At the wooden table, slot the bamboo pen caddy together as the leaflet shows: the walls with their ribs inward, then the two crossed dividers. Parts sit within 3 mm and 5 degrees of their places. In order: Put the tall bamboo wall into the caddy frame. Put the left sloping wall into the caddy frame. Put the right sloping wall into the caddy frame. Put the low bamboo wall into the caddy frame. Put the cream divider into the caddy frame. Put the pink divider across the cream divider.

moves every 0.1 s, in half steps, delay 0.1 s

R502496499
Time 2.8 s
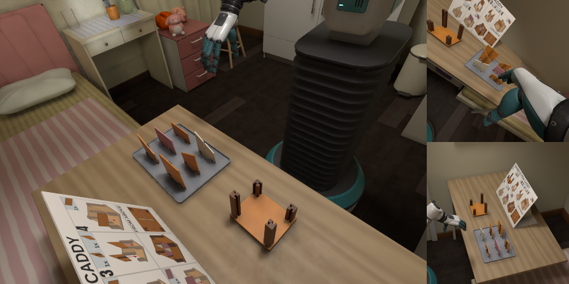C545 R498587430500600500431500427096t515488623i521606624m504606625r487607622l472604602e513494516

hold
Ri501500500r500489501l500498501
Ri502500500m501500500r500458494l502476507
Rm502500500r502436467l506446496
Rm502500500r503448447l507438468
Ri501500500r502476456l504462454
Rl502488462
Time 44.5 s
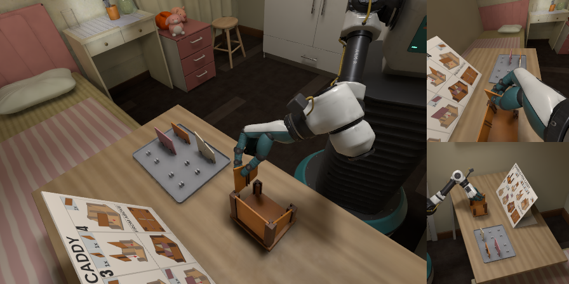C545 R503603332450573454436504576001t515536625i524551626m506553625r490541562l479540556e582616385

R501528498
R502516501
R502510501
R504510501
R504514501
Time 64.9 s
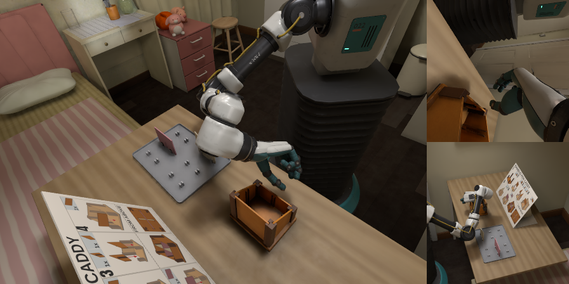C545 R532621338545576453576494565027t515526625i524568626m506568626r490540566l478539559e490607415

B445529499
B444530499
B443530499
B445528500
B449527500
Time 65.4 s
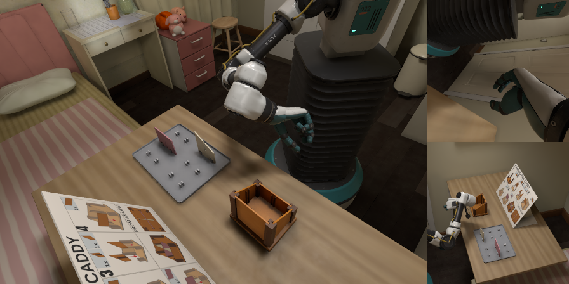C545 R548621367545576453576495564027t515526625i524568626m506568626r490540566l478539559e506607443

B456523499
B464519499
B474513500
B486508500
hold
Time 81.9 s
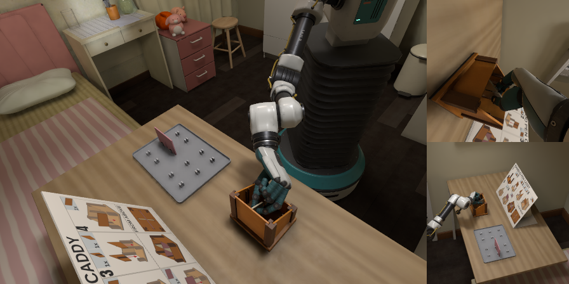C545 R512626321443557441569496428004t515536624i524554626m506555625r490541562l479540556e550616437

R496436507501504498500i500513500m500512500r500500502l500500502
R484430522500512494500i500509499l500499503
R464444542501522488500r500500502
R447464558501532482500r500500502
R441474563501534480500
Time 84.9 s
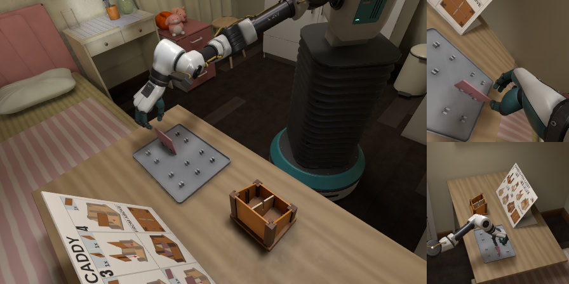C545 R436618400486598516427500432027t515525624i524568625m506568625r490540566l478539559e507588473

hold
hold
R505512505t500505500i500496500m500495500
R507530506498500499500
R504540507t500505500i500496500m500495500
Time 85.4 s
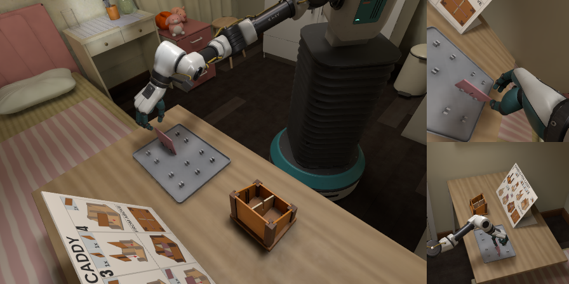C545 R436620401486598516427500432023t515528624i524566625m506566625r490540566l478539559e507589474

R503538505t500504500i500496500m500495500
R503530503t500504500i500496500m500495500
R504520501t500504500i500496500m500495500
R503508503t500504500i500495500m500495500
R503502505t500504500i500495500m500495500
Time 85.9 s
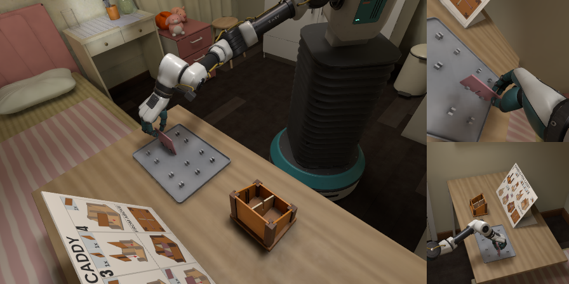C545 R436629401486598515427500432010t515534624i524560625m506558626r490540566l478539559e508592475

Rt500505500i500495500m500495500
Rt500505500i500495500m500495500
Rt500501500i500495500m500499500
Rt500503499i500499500m500498499
R503490503t500505498i499500499m500498498r500501498l501500499
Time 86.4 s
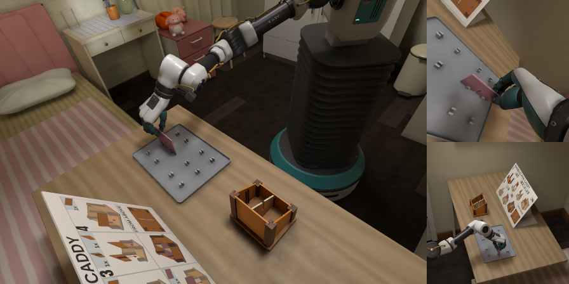C545 R436629401486598515427500432002t515537625i524553626m506554626r490540566l478539559e508592476

R503484503t500507498i499499499m500496498l501500498
R503470503r500500497l500500497
R503460503t500505499r500500497
R503454503
R503456503
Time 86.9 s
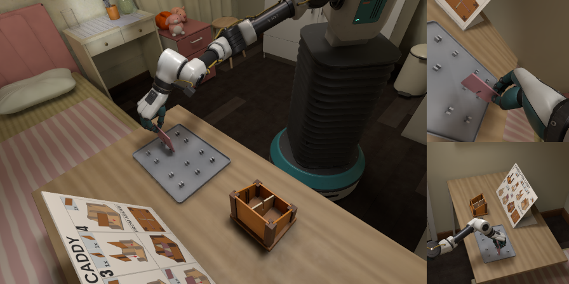C545 R436624401486598515427500432001t515538625i523554626m507553626r491540562l479539556e507590476

R503466503
R503476503
R503486503
hold
hold
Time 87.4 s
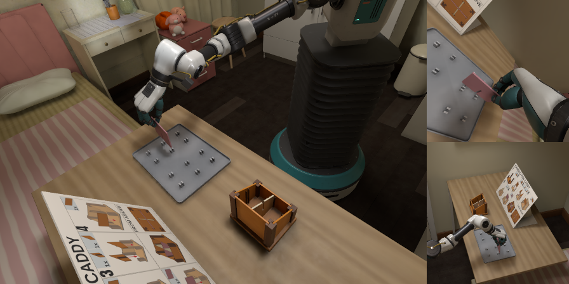C545 R436618401486598515427500432001t515538625i524554626m507553625r491541562l478539556e507588475

hold
hold
hold
R503496505
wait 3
R508482500
R514468493
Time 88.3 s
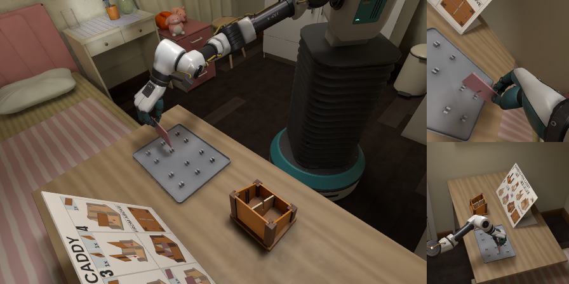C545 R436618401486598515427500432001t515538625i524554626m507553625r491541562l478539556e506587475

R532454475
R551448456499500498500
R566450439499498498500
R574456433
R577466432498498499500
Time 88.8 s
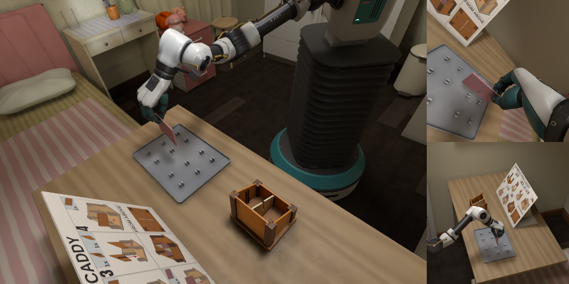C545 R445609392487598514427500432001t515538625i524554626m507553625r491541562l478539556e511591464

R577470432498498499500
R575474431498496499500
R578476428499496498500
R578478428
R578480428498498499500
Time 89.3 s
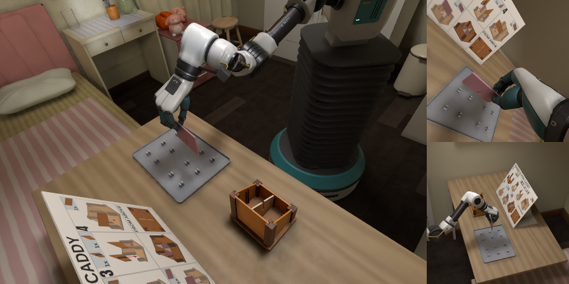C545 R464602374488598512429500430001t515538625i524554626m507553625r491541562l478539556e524595443

R578484428498498499500
R578486428498498499500
R578488428498496499500
R580490428496496499500
R580494428
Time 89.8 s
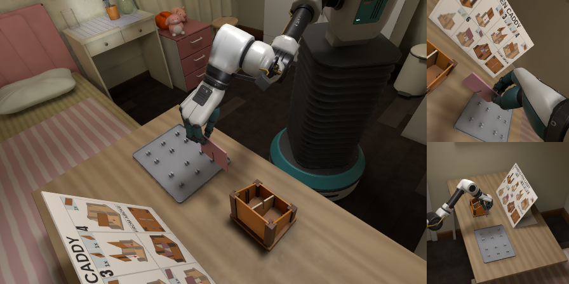C545 R483599354488599511430500428001t515538625i524554626m507553625r491541562l478539556e541592426

R578496428496498499500
R575500429
R572506434498498499500t500506498m500498499
R563514444498498499500
R546520459498498499500
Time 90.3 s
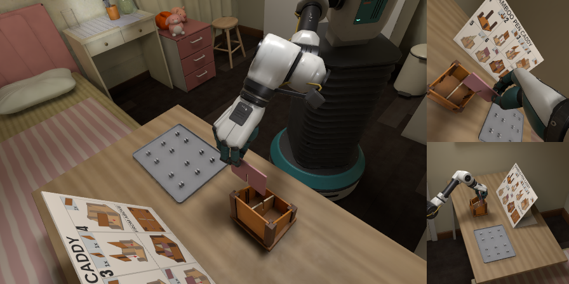C545 R503599335489599509432499427001t515538625i524554626m507553625r491541562l478539556e556584415

R527520478
R510516494
R504508501
R503502503
R503496503
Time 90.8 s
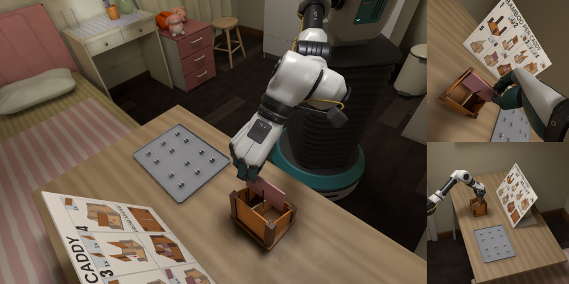C545 R509605329490599508432499427001t516538625i524555626m507553626r491541562l478539556e561583413

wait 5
R501496502
hold
hold
hold
R503502503
R505510504499500504500
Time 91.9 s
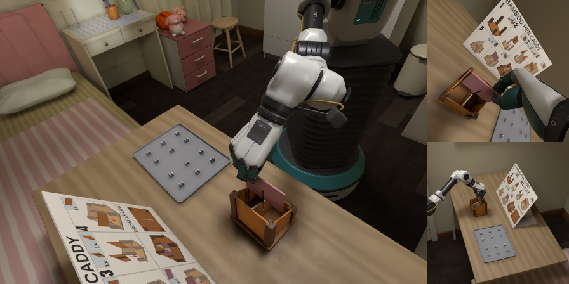C545 R509605329490599508432499426001t516538625i524555626m507553626r491541562l478539556e561583413

R505514504
R506512502
R503510503
R503514503
R501510502
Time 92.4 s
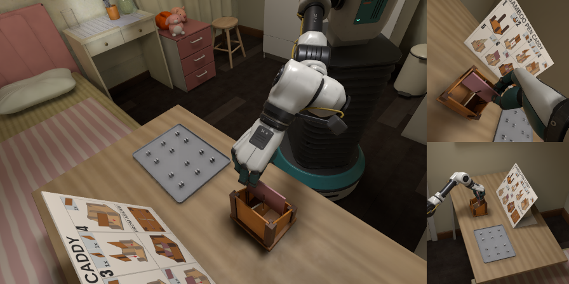C545 R509609329488599508432498426001t516538625i524555626m507553626r491541562l478539556e561586414

hold
hold
hold
R503514505498502499500
R503532505498502501500
R503534503
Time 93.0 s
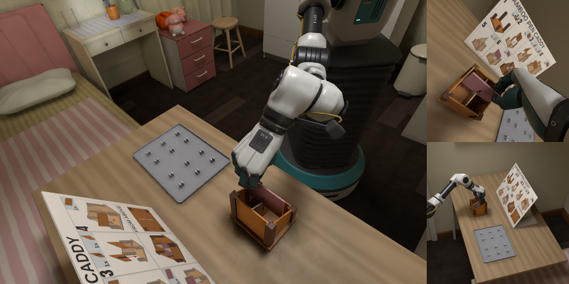C545 R509613329488599507432497427001t516538625i524555626m507553626r491541562l478539556e561587414

R504520501
R503514503
R503516505
R501510504
hold
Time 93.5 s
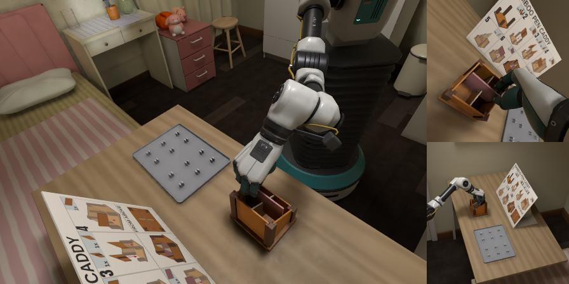C545 R509619329488599507432497427001t516538625i524555626m507553626r491541562l478539556e562592416

hold
hold
R504512501496500507500
R505526504490500514500
R507532504485500517500
R505522505483500518500
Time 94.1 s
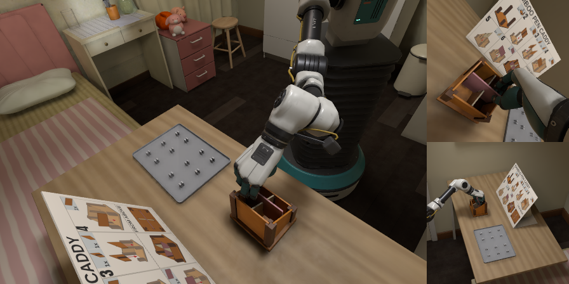C545 R509622329483598504432492427001t516538625i524555626m507553626r491541562l478539556e562596418

R505514505486500515500
R505508504491500510500
hold
hold
R501498502
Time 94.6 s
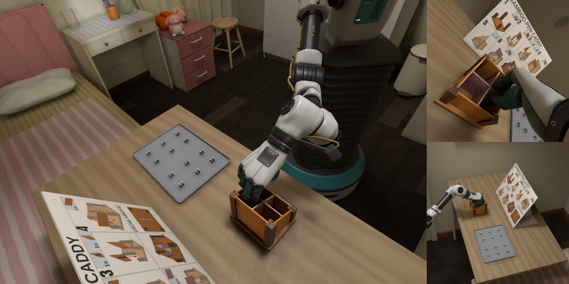C545 R510626329473596495434477429001t515539624i524555626m507554626r491541562l478539556e564606423

hold
Rm499496499
hold
Rt500504499m499497499
R501496502t500501500i500499500m500499499
R501494502t500499500i500501500m501501500
R501492502t500497500i500503500m501504500
R501488502t500495500i500505500m500505500
R501482502t500490500i500509500m500511499r500500502l500500502
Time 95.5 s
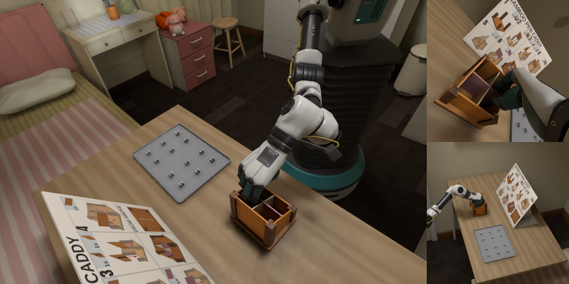C545 R510626329473596495433477429005t515537625i524556626m507556626r491541562l478539556e564606423

R501474502t500493500m500508499
R503466503
R503454503i500501500m499501500r500500502l500500502
R505438505
R508424515r500500502l501500501
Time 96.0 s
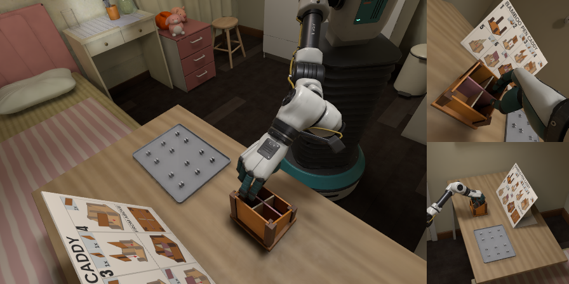C545 R510619329473596495433477429021t515529625i524564626m506565625r491540564l478539559e564604422

R520432541
R532454567t500501500
R540476583
R542488588
R542494588
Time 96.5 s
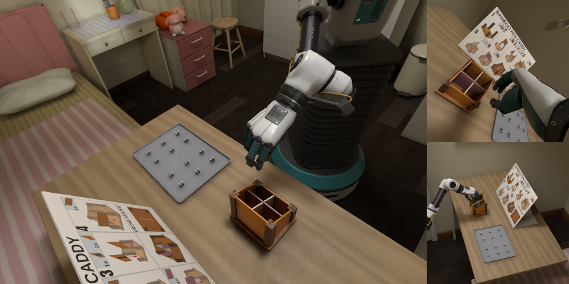C545 R516607343473596494434477429020t515529625i524564626m506565625r491541566l479539559e564609425

R542496588
R540498581
R534500572
R524498550
R516498531
